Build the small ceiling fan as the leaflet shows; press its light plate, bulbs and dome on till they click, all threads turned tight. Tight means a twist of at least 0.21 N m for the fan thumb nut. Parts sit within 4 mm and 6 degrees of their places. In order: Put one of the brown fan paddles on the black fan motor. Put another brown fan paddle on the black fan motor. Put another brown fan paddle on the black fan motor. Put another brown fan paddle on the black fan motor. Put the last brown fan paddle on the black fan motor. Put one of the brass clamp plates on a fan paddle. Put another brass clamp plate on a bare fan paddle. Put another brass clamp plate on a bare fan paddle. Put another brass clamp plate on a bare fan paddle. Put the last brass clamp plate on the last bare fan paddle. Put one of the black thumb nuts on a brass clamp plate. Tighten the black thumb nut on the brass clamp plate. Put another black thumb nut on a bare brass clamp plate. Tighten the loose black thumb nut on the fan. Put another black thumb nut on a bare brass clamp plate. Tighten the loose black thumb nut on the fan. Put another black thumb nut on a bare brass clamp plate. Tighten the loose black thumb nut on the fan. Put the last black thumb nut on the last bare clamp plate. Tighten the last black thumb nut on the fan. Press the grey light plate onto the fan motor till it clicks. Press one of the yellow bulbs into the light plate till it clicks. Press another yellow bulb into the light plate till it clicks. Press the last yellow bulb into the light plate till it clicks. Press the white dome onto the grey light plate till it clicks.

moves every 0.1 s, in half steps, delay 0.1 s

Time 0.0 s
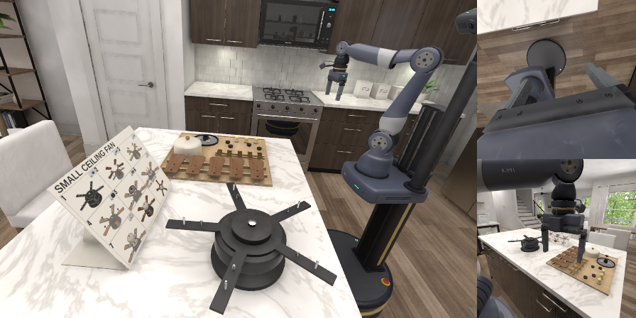C528 R628567566500600501490499599110e688511505

hold
B500498500
B499493502
B498485504
B498478505
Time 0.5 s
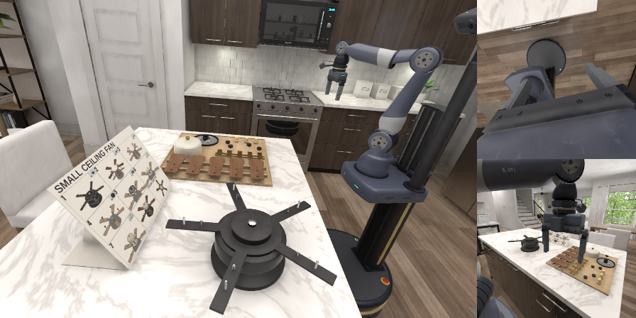C528 R627567567500600501490499599110e688511507

B497471506
B497464508
B496458509
B495452511
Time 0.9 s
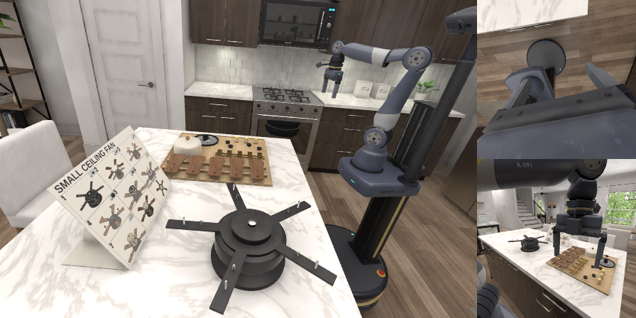C528 R626567579500600501487499599110e688511519

B495447512
B495442513
B494438514
B494434515
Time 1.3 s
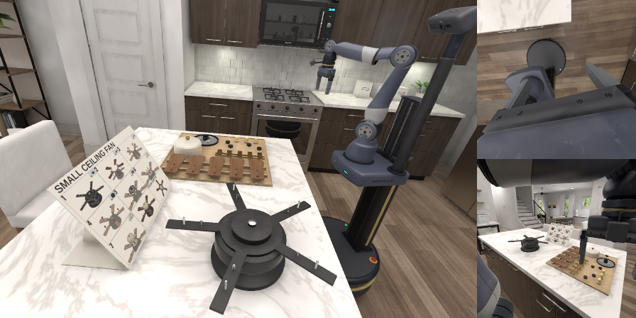C528 R623567601500600501484499599110e687511541

B494432515
B494429515
B493428516
B493428516
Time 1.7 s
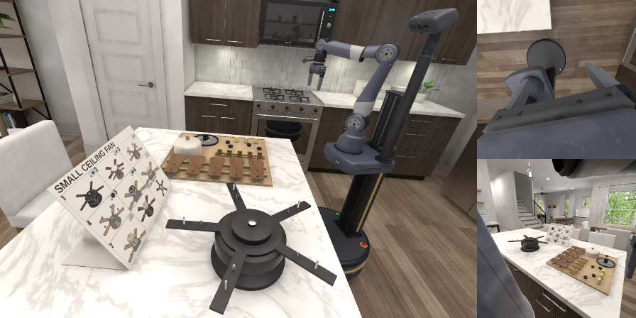C528 R619567628500600501479499598110e685511570

B494429516
B494430516
B494432516
B494435515
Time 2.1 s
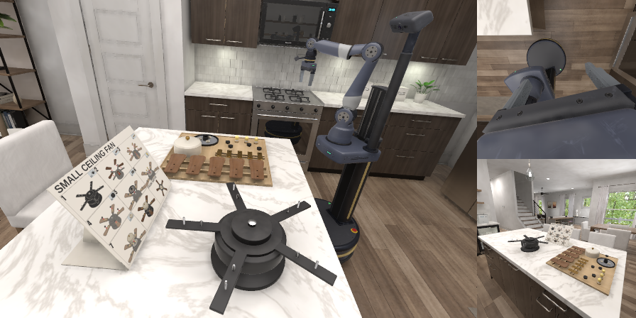C528 R612567655500600501474499597110e682511601

B494438514
B494442513
B495446512
B496452510
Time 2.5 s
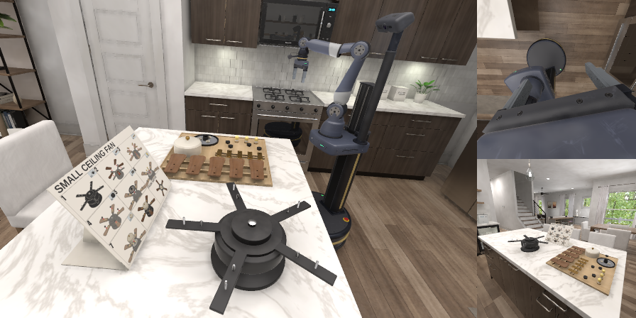C528 R606567678500600501470499596110e678511628

B496458509
B496463508
B497470507
B498477506
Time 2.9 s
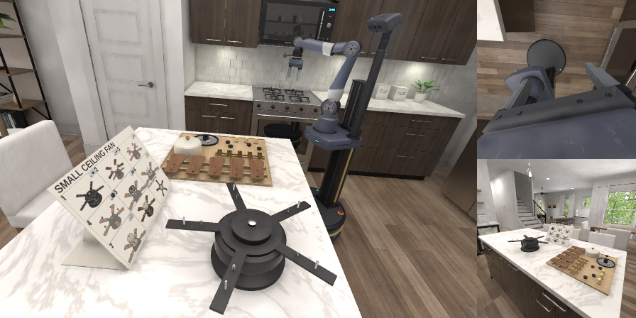C528 R601567693500600500468499595110e674511646

B499485504
B499492502
B500497501
B502495505
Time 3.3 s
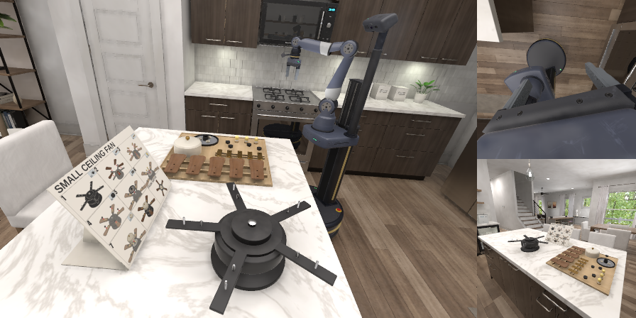C528 R599567698500600500467499594110e672511653

B504489511
B507483517
B509478522
B512472528
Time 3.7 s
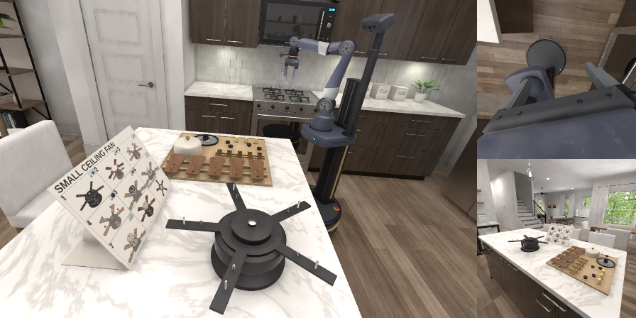C528 R595567699499600501463499593110e670511657

B514467534
B517462539
B519457543
B521453547
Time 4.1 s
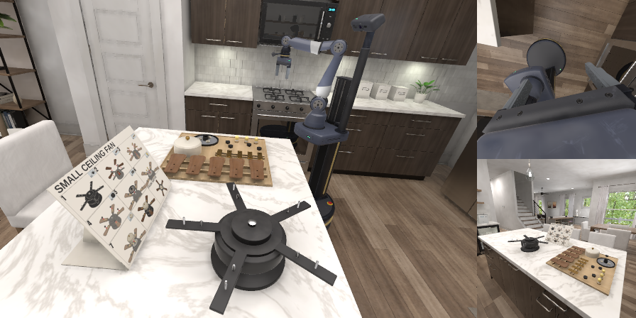C528 R580567702499600501454499589110e660511667

B522450552
B524446556
B526443559
B528440562
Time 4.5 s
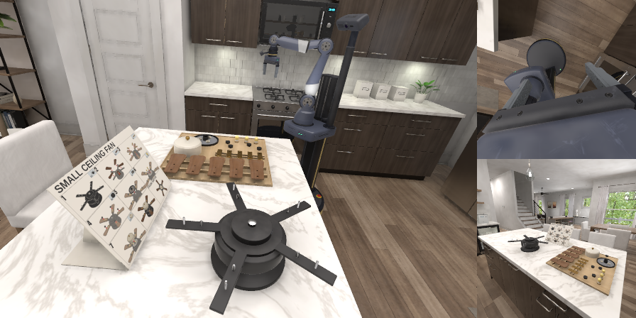C528 R557567703499600500440499580110e643511681

B529438563
B529436565
B530434568
B531434568
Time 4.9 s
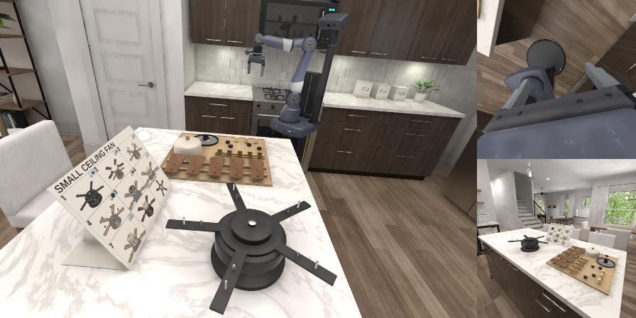C528 R530567699499600500425499567110e618511694

B531434568
B531434569
B531435568
B530435567
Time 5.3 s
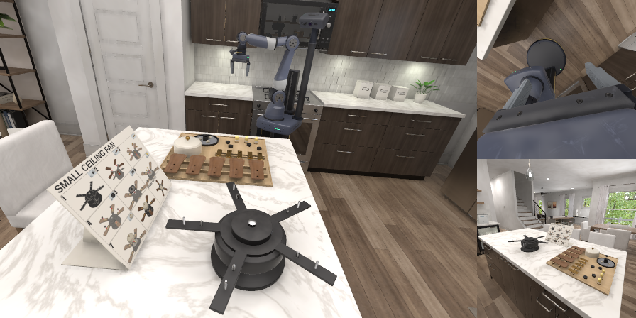C528 R502567689499600500413499550110e590511703

B529437565
B528439563
B527442560
B526444558
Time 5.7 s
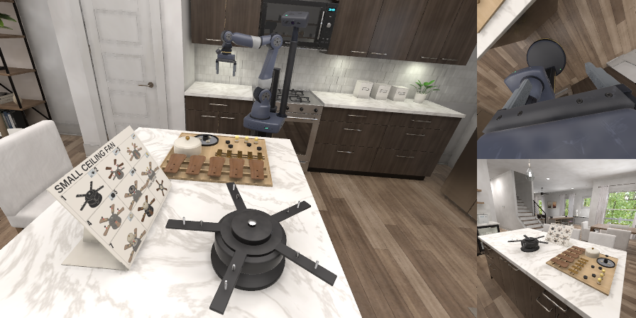C528 R479567675499600500405499532110e562511705

B524447555
B522451550
B519455545
B517459541
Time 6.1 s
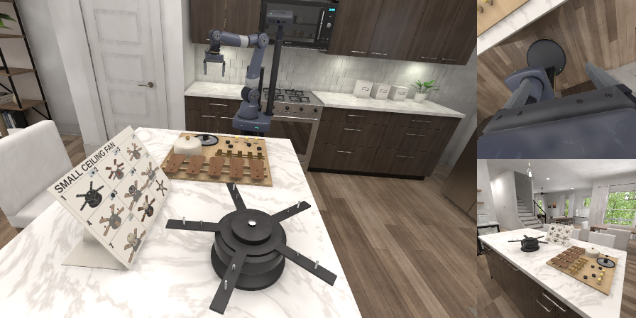C528 R461567660499600500401499516110e538511703

B516464537
B514469532
B511475526
B508480520
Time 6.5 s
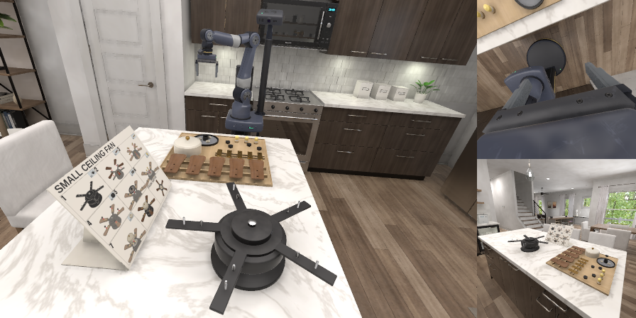C528 R452567649499600500400499506110e522511699

B506486515
B503491509
hold
hold
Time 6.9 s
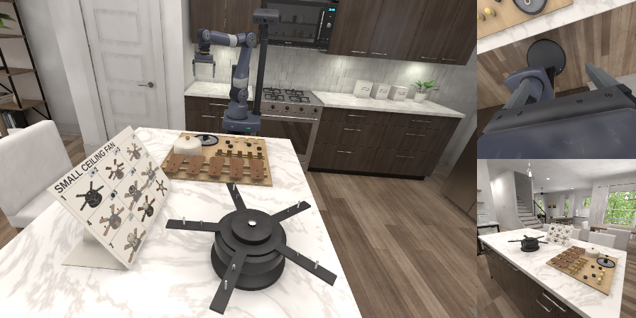C528 R448567644499600500400499502110e516511697

hold
hold
hold
R501506478498514499474
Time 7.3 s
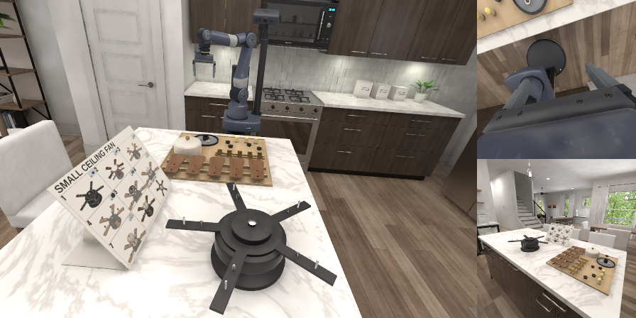C528 R449567645499600500400499502110e516511697

R504514452496530500500
R504530422492548498500
R506542403490562497500
R507554387489570496500
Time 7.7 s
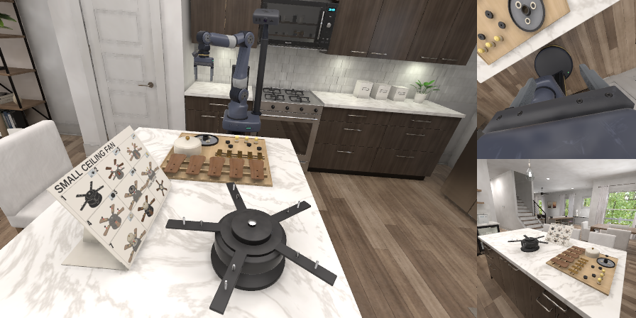C528 R449572632500600496404501529085e512511695

R510558382487574495500
R509560384486574492500
R507560383485574490500
R507560383485574490500
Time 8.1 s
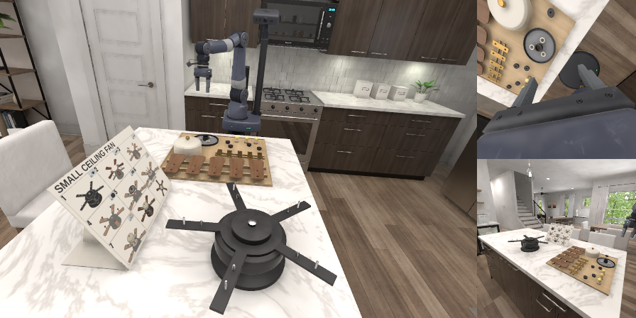C528 R451585607500599487433509574084e502511684

R508560381486574488500
R508558381487574486500
R508560381486574483500
R507560383485572482500
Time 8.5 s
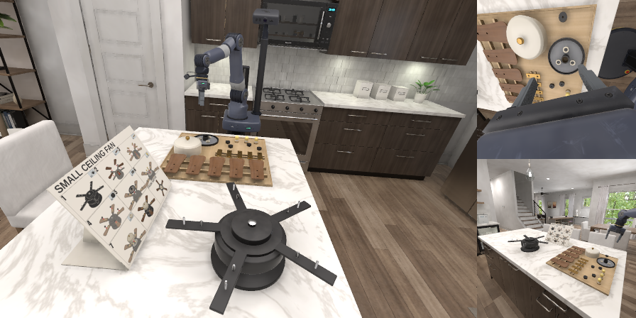C528 R452598581499598478484521596084e494515667

R506558385486570481500
R508560381487572479500
R508560381487572479500
R508558381486572476500
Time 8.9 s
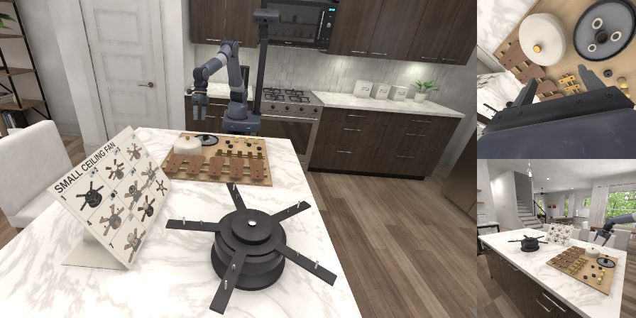C528 R454611556499595469538529588084e488524649

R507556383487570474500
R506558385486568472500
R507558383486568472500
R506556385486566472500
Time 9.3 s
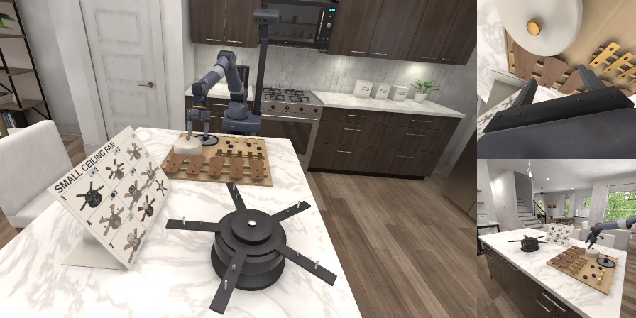C528 R455624530500592460581523553084e485538630

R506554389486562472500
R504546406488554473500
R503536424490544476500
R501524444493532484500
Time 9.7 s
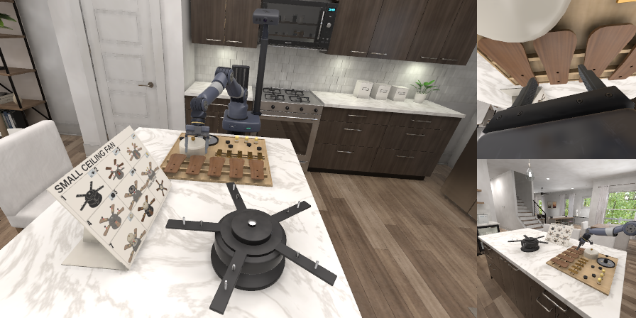C528 R456636508500588453599507512084e483559615

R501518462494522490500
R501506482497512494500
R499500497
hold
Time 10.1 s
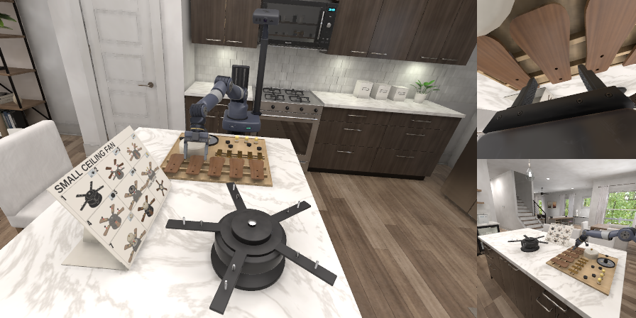C528 R456639501499587450600500497084e483570609

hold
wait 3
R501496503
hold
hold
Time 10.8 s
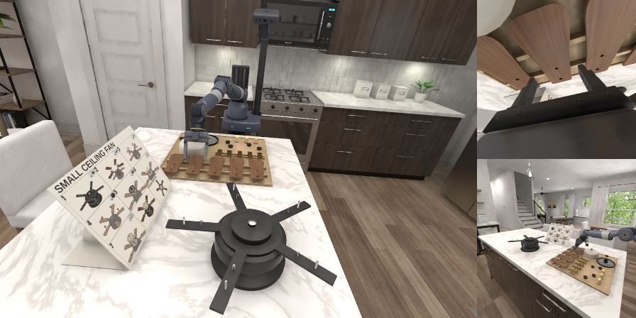C528 R456639501499587450600500498084e483570609

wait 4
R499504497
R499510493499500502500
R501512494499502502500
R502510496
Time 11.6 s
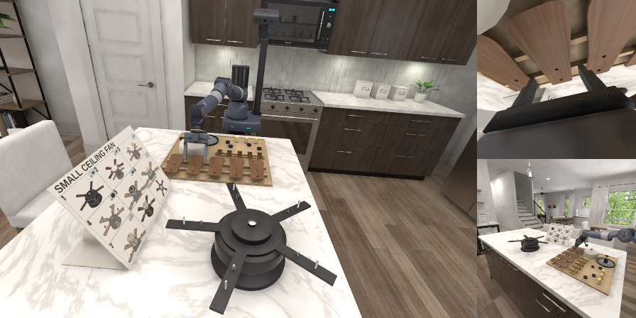C528 R456641500498587450600500497084e483572609

R500518500
R499524502
R499522502
R499516502
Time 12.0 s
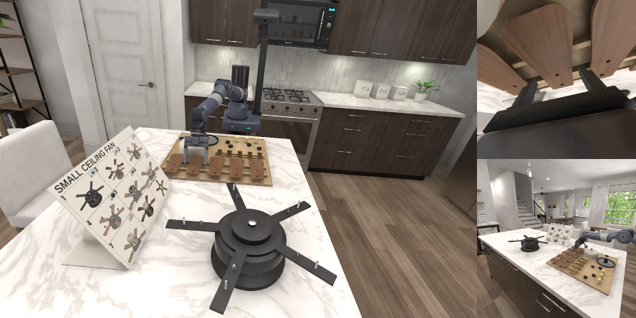C528 R456645499498587450600500497084e483575608

R501510503
R501506503
hold
hold
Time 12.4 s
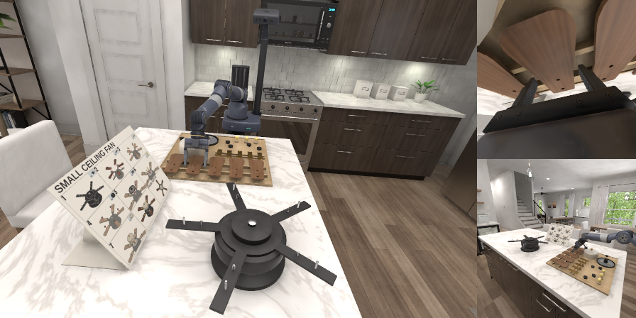C528 R456647499498587450600500497084e482576608

R499498502498500499467
hold
hold
R502498501
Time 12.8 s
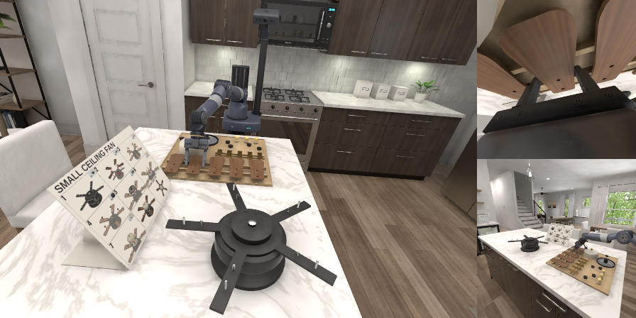C528 R456647499498586449600500497066e482576608

hold
hold
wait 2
R501474503
R501450503501498503500
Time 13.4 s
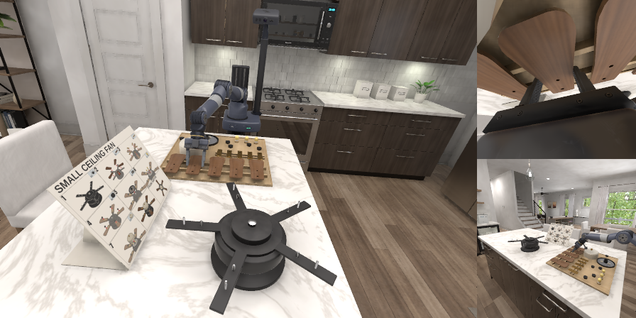C528 R456647499498586450600500497063e482576608

R506432510501486510500
R515432518501472519500
R529448530504448534500
R540470540507426550500
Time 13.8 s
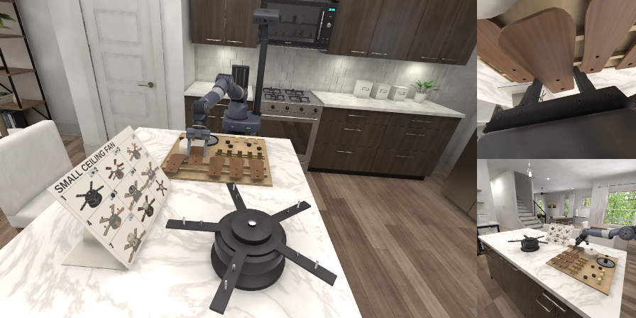C528 R459634502497587450599511512063e484567610

R546482546509414555500
R545482547510412556500
R543484546513412555500
R546486546513412555500
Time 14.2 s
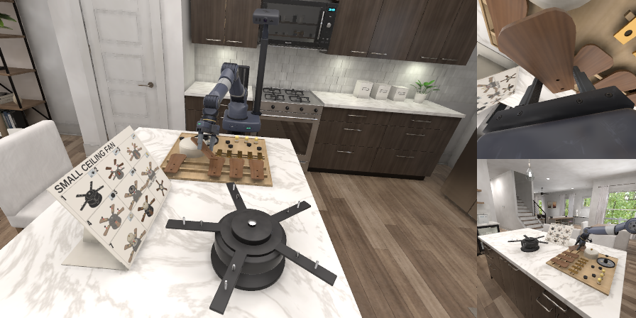C528 R468630511491588453560542568063e491553616

R546486546516412554500
R543484546517412553500
R544484545519412552500
R544484545519412552500
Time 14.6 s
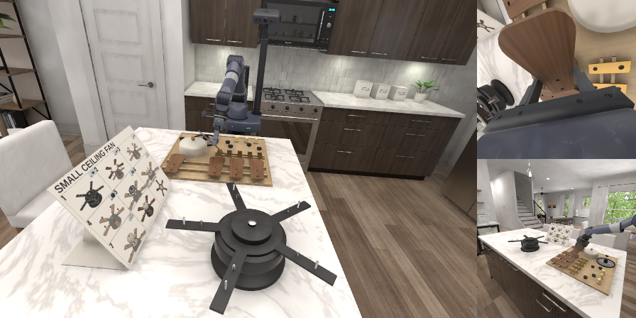C528 R478627520485589457487542590063e498543622

R546484546522410551500
R545484547523410549500
R543484546526410548500
R544484545526412548500
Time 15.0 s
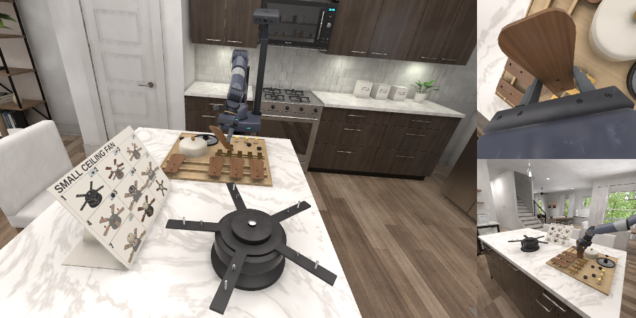C528 R489624529479589460423510563063e505535629

R544486545527412547500
R545486547530410546500
R543484546532412545500
R544484545532412545500
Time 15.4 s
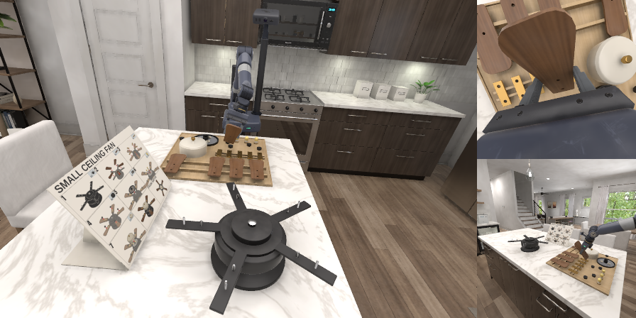C528 R499621538473589463404471499063e510530635

R544484545535412544500
R543484546536412543500
R541486545537414541500
R544484545540412540500
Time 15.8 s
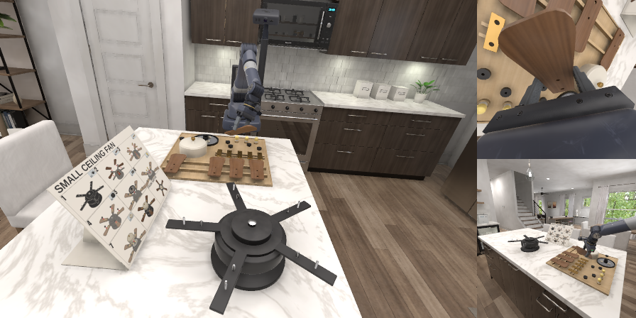C528 R509618548467588467441453434063e516526641

R544484545540412540500
R542484544541414538500
R539486542540420536500
R534486537535430531500
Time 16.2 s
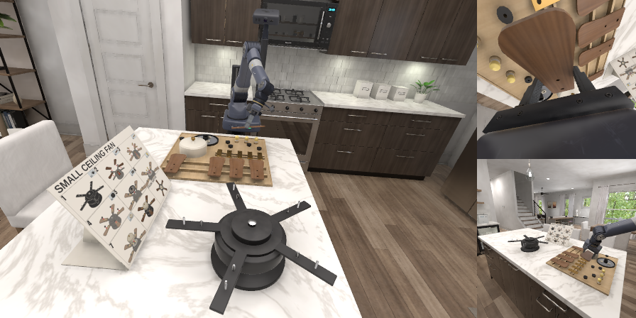C528 R519615557461587471507471405063e521524646

R527490529529446523500
R519494520521462516500
R511494513515474510500
R506496510510484508500
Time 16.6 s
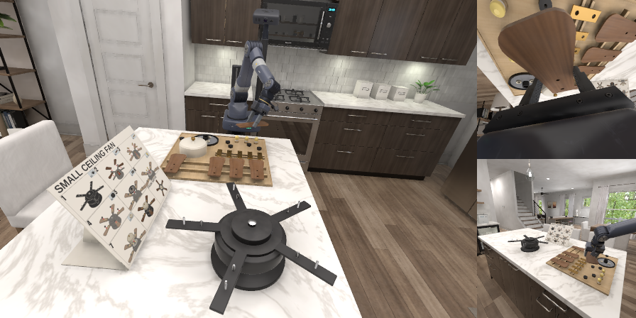C528 R525613562457586473546494411063e524523649

R503496506505490503500
R503498504504494502500
hold
R499498502
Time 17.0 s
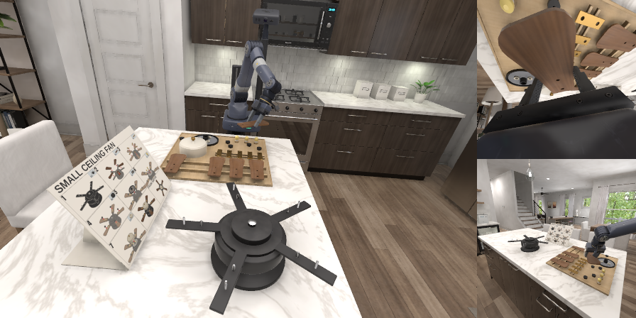C528 R526612563457586473552500414063e524522649

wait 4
R497498501
hold
R496500503
R496500503
hold
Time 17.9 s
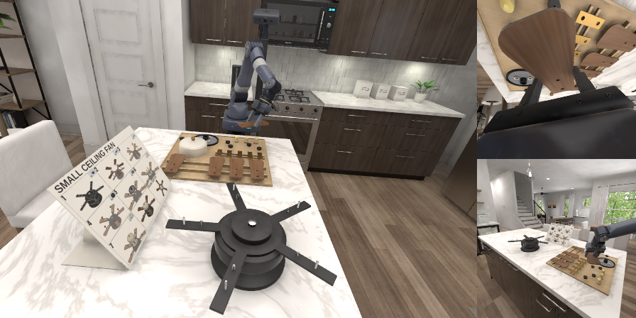C528 R525613563457586473551499414063e524522649

hold
B500501499
B499506496
B497512492
B495518487
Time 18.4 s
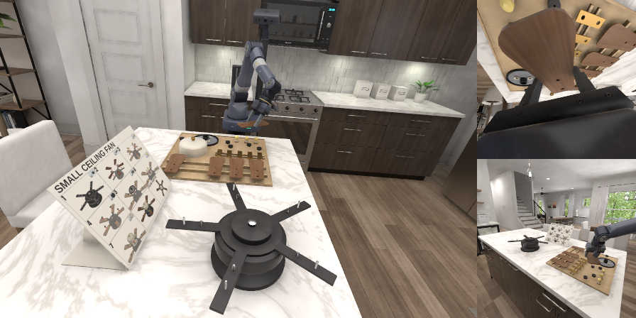C528 R525613563457586474551499414063e525522649

B494524483
B493530479
B492536475
B491541471
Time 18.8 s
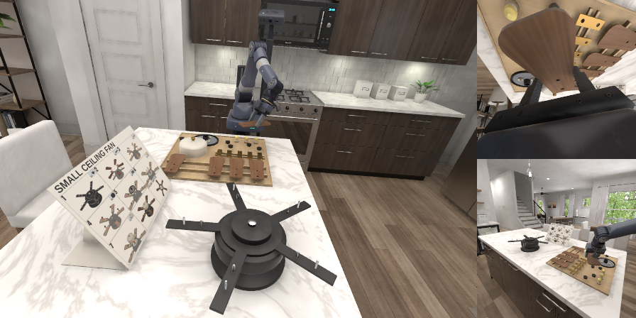C528 R528613564456586476547499412063e532522651

B489546467
B488550464
B488555461
B488558459
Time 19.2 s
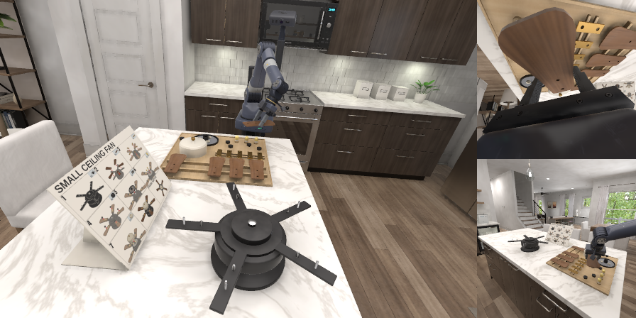C528 R534612567453586480538499407063e546522653

B487562456
B486565454
B485568452
B485569451
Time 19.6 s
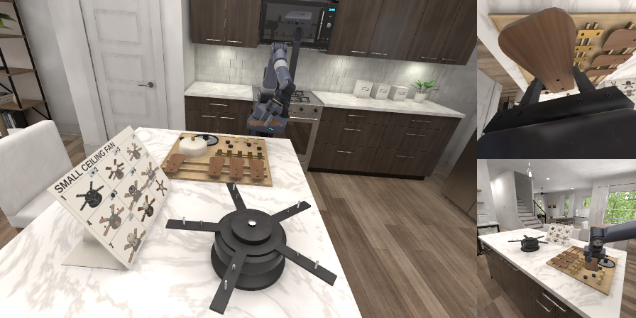C528 R542612570451586487525499403063e566522653

B485571449
B486572449
B486571450
B485571450
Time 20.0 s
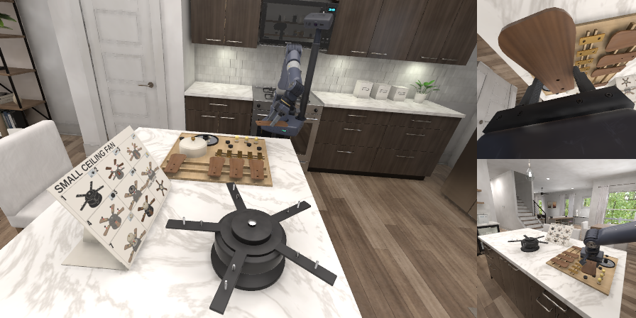C528 R553612571450586494510499401063e588522650

B485570450
B485569451
B486567452
B487564455
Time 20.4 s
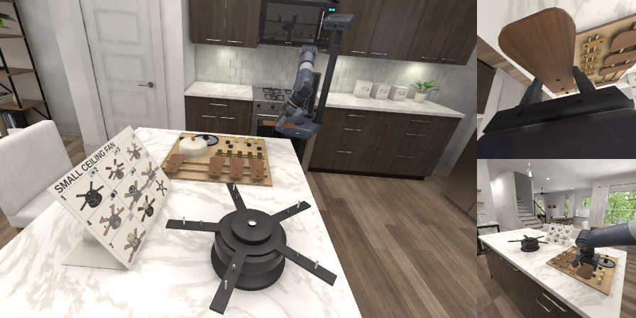C528 R563612571449586502495499400063e610522643

B487562456
B487559459
B488555461
B489551464
